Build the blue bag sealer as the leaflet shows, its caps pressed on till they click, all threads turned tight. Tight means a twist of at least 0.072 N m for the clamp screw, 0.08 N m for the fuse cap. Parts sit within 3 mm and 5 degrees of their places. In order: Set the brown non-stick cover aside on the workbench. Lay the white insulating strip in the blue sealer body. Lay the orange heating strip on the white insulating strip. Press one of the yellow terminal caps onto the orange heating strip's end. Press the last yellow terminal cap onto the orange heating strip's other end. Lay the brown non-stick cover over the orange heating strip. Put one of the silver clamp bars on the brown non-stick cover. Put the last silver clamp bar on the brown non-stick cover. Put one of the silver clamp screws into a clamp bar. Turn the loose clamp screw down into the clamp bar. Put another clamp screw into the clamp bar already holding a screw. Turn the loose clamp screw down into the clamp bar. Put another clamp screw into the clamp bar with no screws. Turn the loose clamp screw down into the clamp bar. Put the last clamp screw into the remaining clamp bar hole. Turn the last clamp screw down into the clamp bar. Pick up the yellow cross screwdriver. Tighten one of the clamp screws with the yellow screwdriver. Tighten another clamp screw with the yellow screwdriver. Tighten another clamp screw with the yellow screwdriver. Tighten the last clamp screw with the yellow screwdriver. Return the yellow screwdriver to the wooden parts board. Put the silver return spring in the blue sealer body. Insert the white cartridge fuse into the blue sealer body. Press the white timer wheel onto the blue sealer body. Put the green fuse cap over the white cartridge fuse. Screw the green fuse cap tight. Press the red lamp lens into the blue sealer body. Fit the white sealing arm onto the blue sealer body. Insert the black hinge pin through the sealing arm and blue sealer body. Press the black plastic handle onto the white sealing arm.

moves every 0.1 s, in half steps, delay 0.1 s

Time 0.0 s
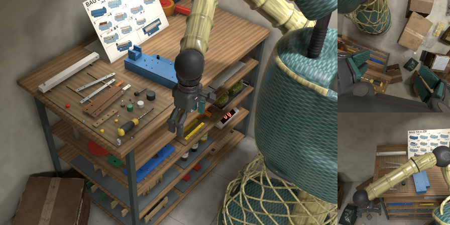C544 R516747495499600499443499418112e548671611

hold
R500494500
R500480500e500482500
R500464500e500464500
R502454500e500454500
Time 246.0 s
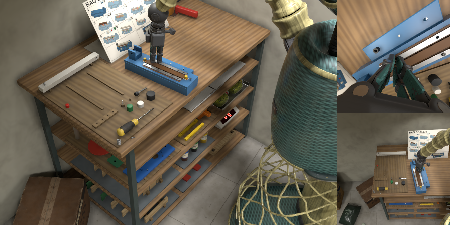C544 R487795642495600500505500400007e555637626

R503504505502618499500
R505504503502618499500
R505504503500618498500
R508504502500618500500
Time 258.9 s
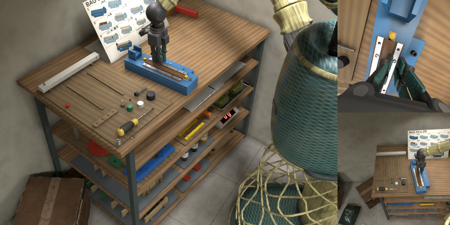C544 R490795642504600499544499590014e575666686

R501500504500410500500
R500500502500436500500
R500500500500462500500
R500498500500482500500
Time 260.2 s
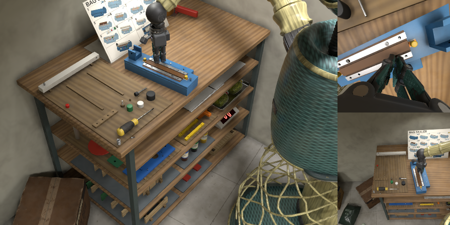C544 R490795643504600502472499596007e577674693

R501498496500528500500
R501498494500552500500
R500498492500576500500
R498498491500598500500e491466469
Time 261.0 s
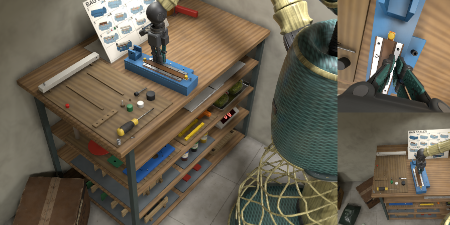C544 R490795641503600497565500576007e574663684

R493498494500618500500
R493500496500618500500
R492500498500616498500
R492500500500616498500
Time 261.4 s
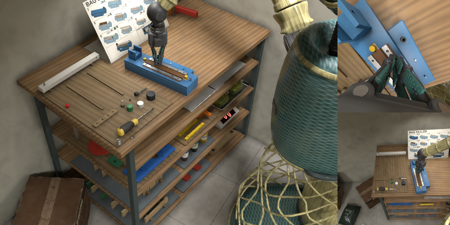C544 R488795641499600495600501499007e570652669

R493500502500616498500
R493500502502616499500
R495500505502616499500
R497500505500616498500
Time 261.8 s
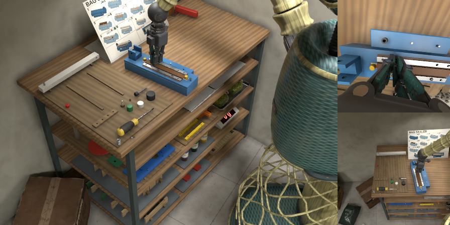C544 R487795641495600497555500417007e561640643

R499500506500616498500
R500500506500616498500
R500500506502616499500
R503500505502616499500
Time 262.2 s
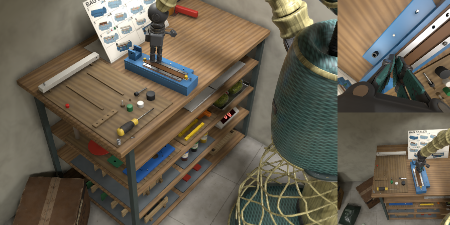C544 R486796643495600500483499402007e555638628

R505500505500616498500
R507500504500616498500
R508498502500616498500e463516404
R508498500502616499500e463522402
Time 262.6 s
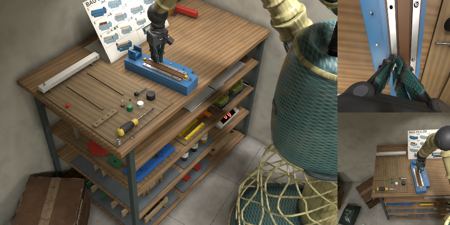C544 R488796644498600504409500459007e546639602

R509498498502616499500e462530399
R509498496500616498500e462536399
R507498496500614498500
R506498493500604498500
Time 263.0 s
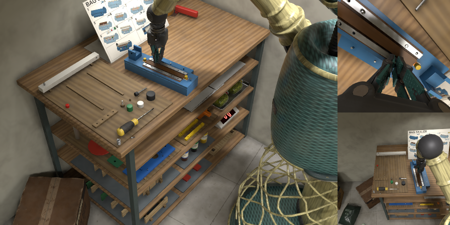C544 R490796644503600504410501544007e538646582

R506498493502590499500
R503498495502564500500
R503498497500538500500
R500498498500518500500
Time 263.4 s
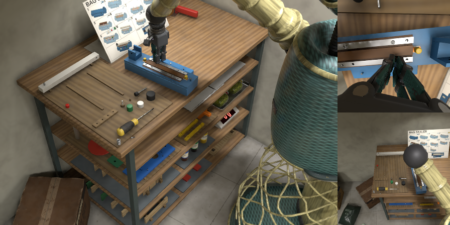C544 R491796643505600503449500586007e534652571

R500498498
hold
hold
R500498498500498500510
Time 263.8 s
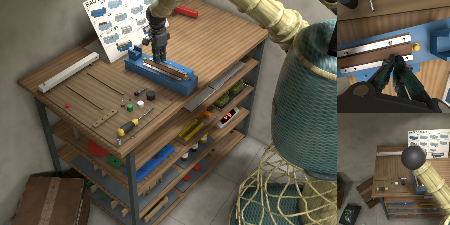C544 R491796643505600503454500589007e534653570

R500498498500498500508
hold
hold
R502500500498494500500
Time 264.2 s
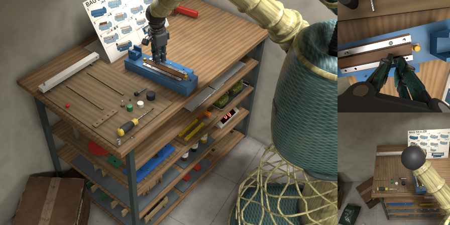C544 R491796642505600503453500588015e534653570

R500500502500482500500
R499500504500460500500
R497498503500434500500
R497498503500412500500
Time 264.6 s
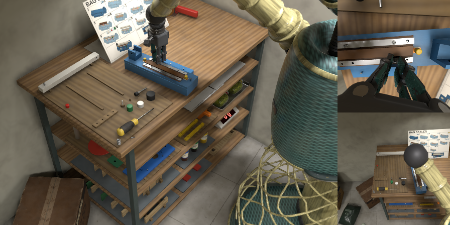C544 R490796643505600503436501576015e535651573

R495500505500394500500
R493500502500386502500
R492498500500384502500
R492498500500384500500
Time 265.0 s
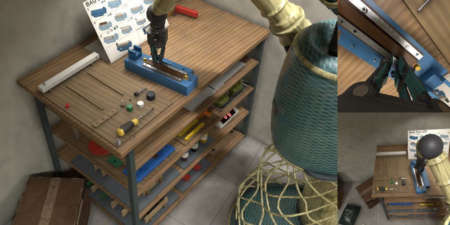C544 R489796644501600505400500508015e541643590

R490500498500384500500
R491500496500384500500
R495500495500384500500
R496498493500384502500
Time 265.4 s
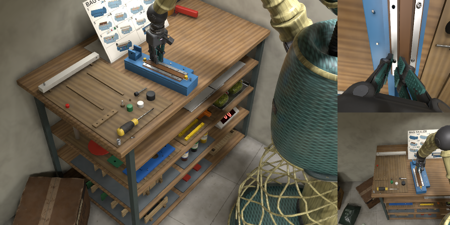C544 R487796643497600504438501422015e550638615

R496498491500384500500
R498500491500384500500
R501500490500384500500
R502500492500384500500
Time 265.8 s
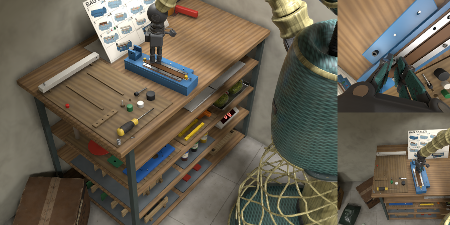C544 R486796642495600500509501400015e556638630

R504498493500384500500
R506500493500384500500
R508500494500384500500
R507500496500386500500
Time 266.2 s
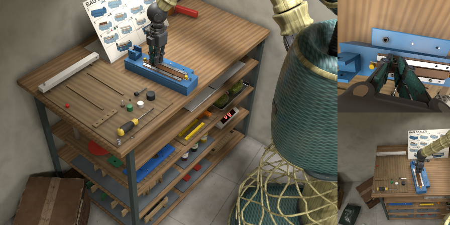C544 R487795641497600497582501443015e563643651

R509500498498386500500
R509500498498384500500
R508500500500384500500
R508500502500384502500
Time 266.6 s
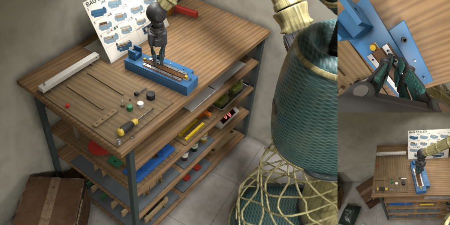C544 R489795641502600496594500535015e571656675

R508500502500384500500
R507500504500384500500
R505500505500384500500e518554552
R502500507500390500500
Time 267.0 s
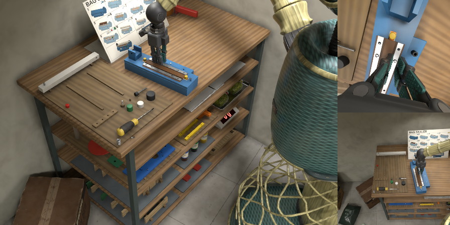C544 R490795642504600499544499590015e574665685

R502500507500400500500
R501498504500422500500
R500500500500448500500
R500500500500472500500
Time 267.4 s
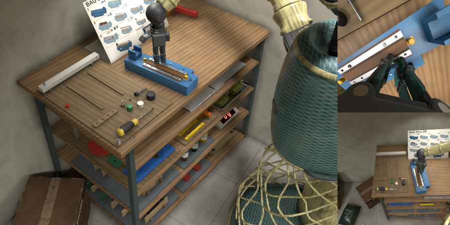C544 R490795643504600502480499598015e577673693

R500500500
R500498498500498500500
R500498498
hold
R500500500500500500485
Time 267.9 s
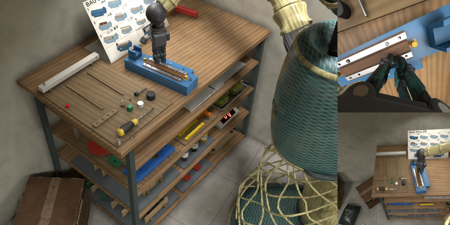C544 R490795643504600502472499596015e577674693

hold
hold
R500498498
R500498498500508500500
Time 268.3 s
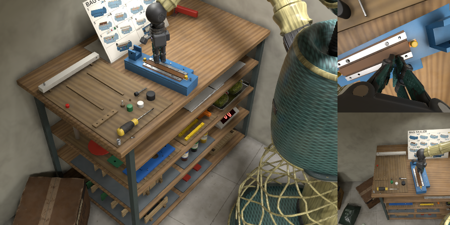C544 R490795644504600502471499596007e577674693

R501498496500518500500e499498498
R501498494500540500500
R502498492500566500500
R500498492500588500500e492470475
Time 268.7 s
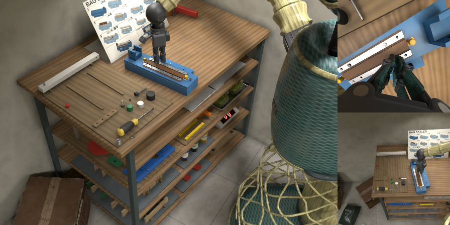C544 R490795643504600501487499599007e577673692

R499498489500604500500e489464468
R496498491500614500500e486456457
R496498491500616498500e484448449
R494498492500616498500e480446441
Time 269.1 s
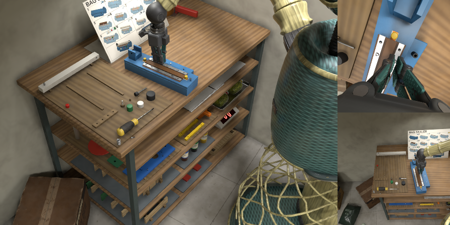C544 R490795642503600498557500582007e575665686

R493498494500616500500e478444432
R493498494500618500500e476442426
R493498496502618499500e472444416
R492498498502616499500e467446409
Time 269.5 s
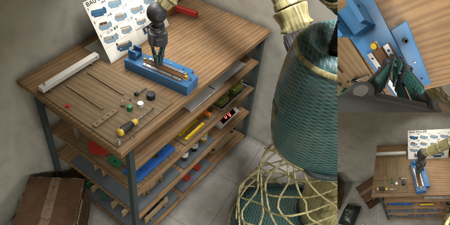C544 R488795641500600495600501510007e571654672

R492498500500616500500e467450403
R493498502500616500500e464454398
R495498503500616498500
R497498505502616499500
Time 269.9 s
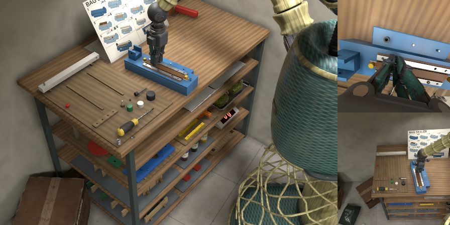C544 R487796641496600496572500430007e564644653

R499498506502616499500
R499498506500618498500
R500498506500618498500
R503498505500616498500
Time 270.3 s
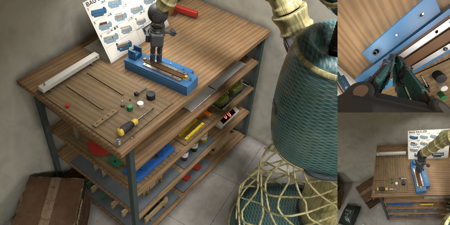C544 R486796643495600500482499402007e555638626

R505498505502616499500
R505498503502616499500
R508498502500616498500
R508498500500616498500
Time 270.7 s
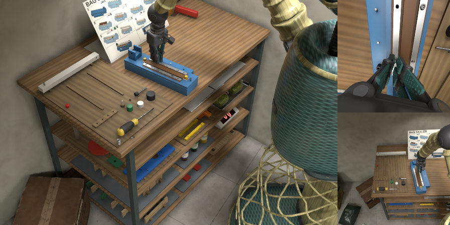C544 R487796644497600504419500441007e549638610

R509498498500616498500
R509498496500616498500
R508498494500616498500
R508498494500608498500
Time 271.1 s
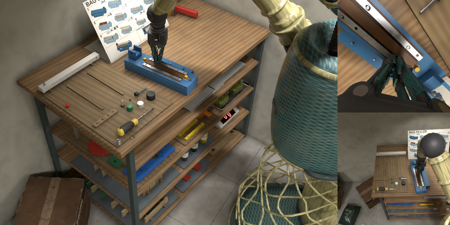C544 R489796644501600504403500524007e541643590

R506498493500598498500
R504498493500578498500
R503498495500550498500
R501498496500526500500
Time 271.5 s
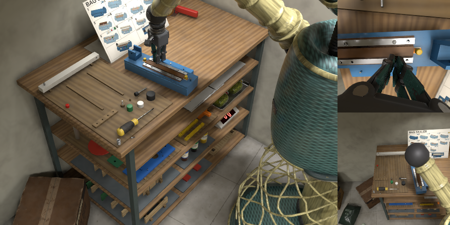C544 R491796643505600502447501585007e534652572

R501498496500510500500
hold
hold
R500498498500498500510
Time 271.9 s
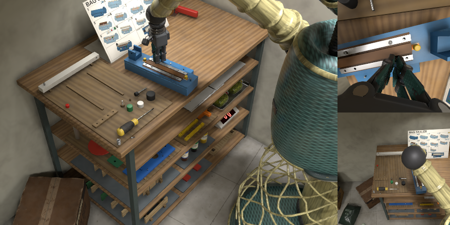C544 R491796643505600502454500589007e534653570

R500498498500498500507
hold
hold
R502500500500498500500
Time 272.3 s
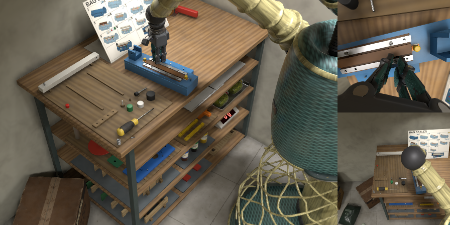C544 R491796642505600503454500589014e534653570

R500500500500488500500
R500498500500472500500
R499498504500446500500
R497498505500422500500
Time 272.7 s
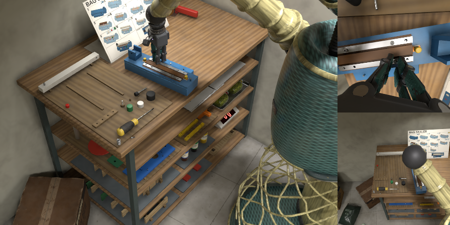C544 R491796642505600503445500583014e535652572

R495500505500402500500
R493498504500390500500
R493498502500386500500
R492498500500384500500
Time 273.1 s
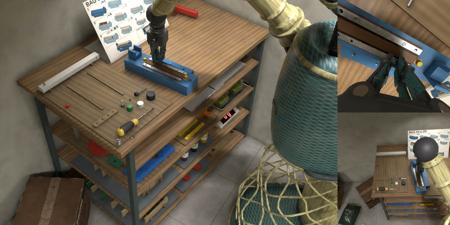C544 R489796644502600505402501519014e542642591

R492500498500384500500
R493500496498384500500
R493498494498384501500
R493498494500384502500
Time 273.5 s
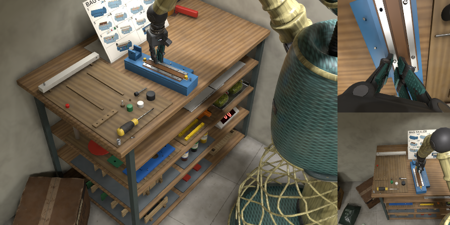C544 R487796643498600504422501437014e550638613

R496500493500384500500
R498500491500384500500
R500500492500384500500
R502500492500384500500
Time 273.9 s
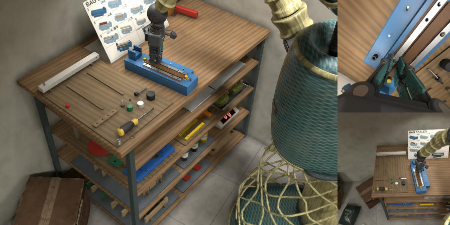C544 R486796642495600501498500400014e557638633

R502498492500384502500
R504500491500384500500
R506500493500384500500e539540607
R505500495500384500500e539546607
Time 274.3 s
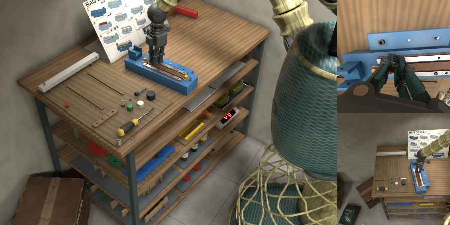C544 R487795641496600497567501426014e563642649

R509498498498384500500
R509500498500384500500
R509500498500384500500
R508500500500384500500
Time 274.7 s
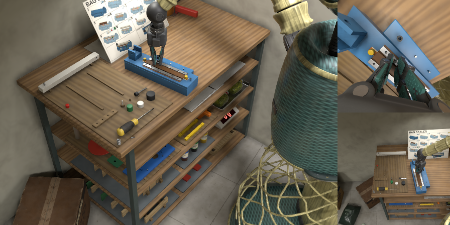C544 R488795641500600496600500504014e570653670

R508500502500384500500
R507500504500384500500
R505500505498384500500
R505500505498386500500
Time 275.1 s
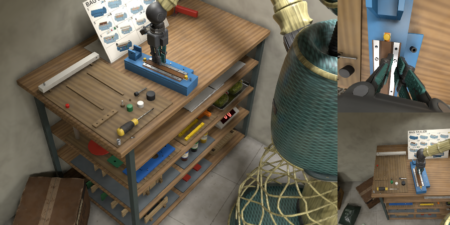C544 R490795642504600499553499585014e575667687

R503500505500396500500e511542538
R501500504500410500500
R501500504500436500500
R500498502500460500500
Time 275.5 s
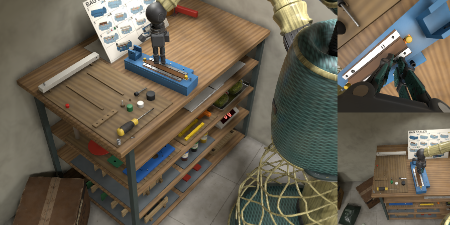C544 R490795643505600501490499599014e577673693

R500498500500482500500
hold
R500500498500500500500
hold
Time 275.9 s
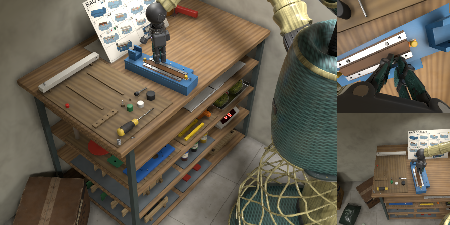C544 R490795643505600502472499596014e577675694

R500498498500500500485
hold
hold
hold
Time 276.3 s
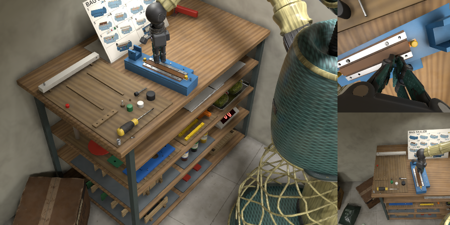C544 R490795643505600502472499596007e577675694

R500498498500502500500
R500498498502512500500
R501500496502528500500
R501500494500552500500e497486489
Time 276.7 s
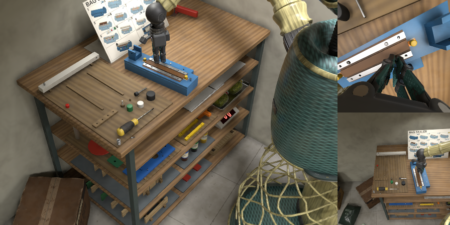C544 R490795643505600502478499598007e577674693

R500500494500576500500
R498500491500598500500e492468473
R498500491500610500500e488460464
R496500491500616500500e487452455
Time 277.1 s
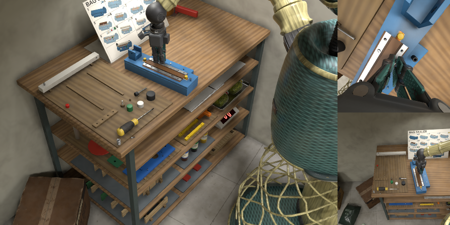C544 R490795642504600499538499593007e576669689

R494500492502616500500e483448446
R493500494502616499500
R493500496500618498500
R492500498500618500500
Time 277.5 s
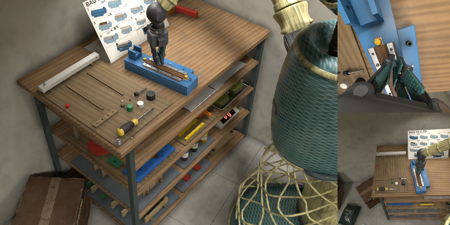C544 R489795641501600496595500531007e572659678

R492500498502616500500
R492500500502616499500
R493500502500616498500
R493500504500616498500
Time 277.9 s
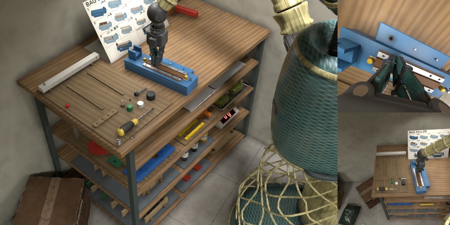C544 R487795641497600496585500447007e567647660

R495500505502616499500
R497500505502616499500
R499500506502616499500
R500500506502616499500
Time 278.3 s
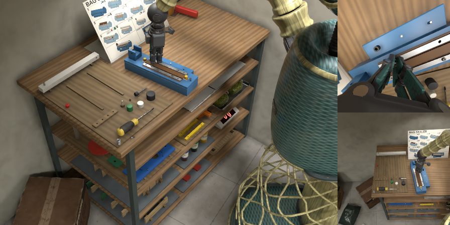C544 R486796642495600499515500401007e559640639

R502498507502616499500
R505498505502616499500e466498405
R505498505500616500500
R507498504500616500500
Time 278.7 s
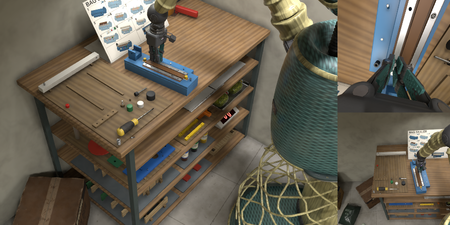C544 R487796643497600504434500425007e552638618

R508498502500616498500
R508498500502616499500
R509498498502616499500
R509498496500616498500
